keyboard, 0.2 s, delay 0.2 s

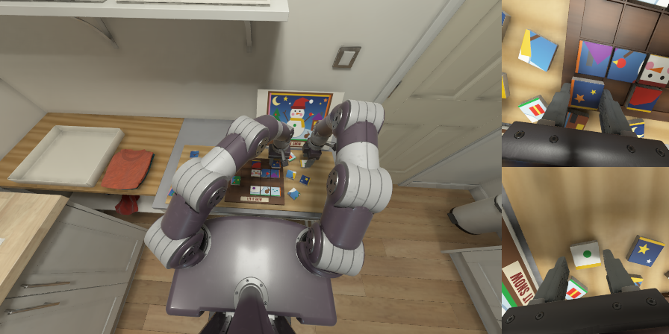R 288 719 469, 0 100 0, -3 0 -100, 53. L 127 715 452, 0 100 0, -100 0 6, 44. Base. Camera 774, 0 86 51, 100 0 0

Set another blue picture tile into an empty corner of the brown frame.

R> a1 f5 q1 L> a1 f3 w1 x8
